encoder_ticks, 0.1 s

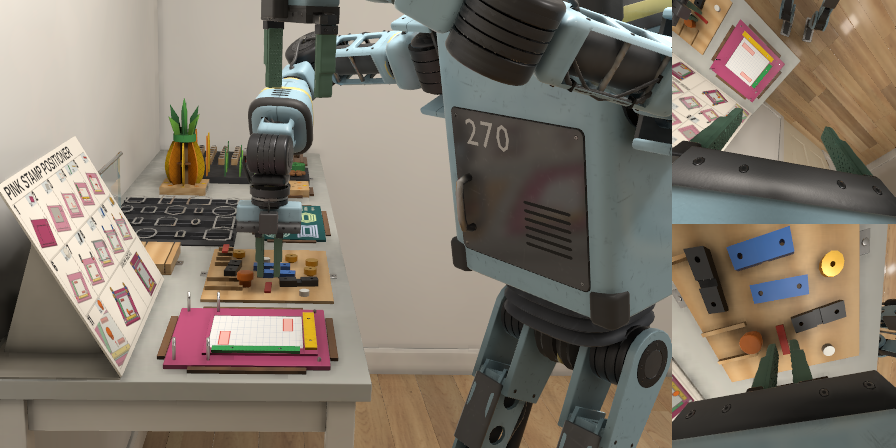R joints 75 85 -97 128 66 -65 -10, 271 -395 862, 0 0 -100, -85 52 0, 17. L joints 112 0 -67 76 95 -114 79, 430 -43 1228, 0 0 -100, 0 100 0, 110. Torso joints 499. Base. Camera 979 879 1325, -54 -81 -25, -84 55 4
2897,3019,945,3505,2794,1307,1930,17,3322,2050,1280,2914,3125,751,2944,110,499,0,0,2048

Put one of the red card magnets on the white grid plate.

2879,3004,936,3486,2774,1329,1937,17,3322,2050,1280,2914,3125,751,2945,110,499,0,0,2048
